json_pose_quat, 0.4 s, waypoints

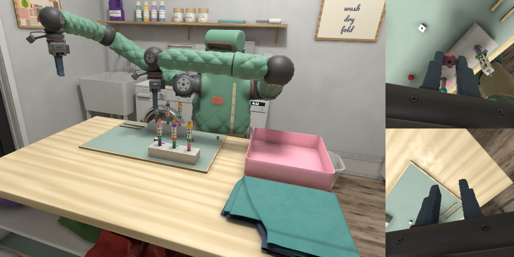R 519 -738 1150, 0 0 -100, -77 -64 0, 28. L 481 -347 1015, 1 0 -100, -98 -21 -1, 21. Camera 1542 -135 1322, -93 -3 -36, -5 100 3
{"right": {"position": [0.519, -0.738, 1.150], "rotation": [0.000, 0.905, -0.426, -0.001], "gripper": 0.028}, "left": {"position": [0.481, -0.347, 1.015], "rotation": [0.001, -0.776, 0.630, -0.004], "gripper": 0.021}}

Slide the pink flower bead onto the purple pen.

{"left": {"position": [0.417, -0.343, 1.042], "rotation": [0.000, -0.782, 0.624, -0.001], "gripper": 0.016}}
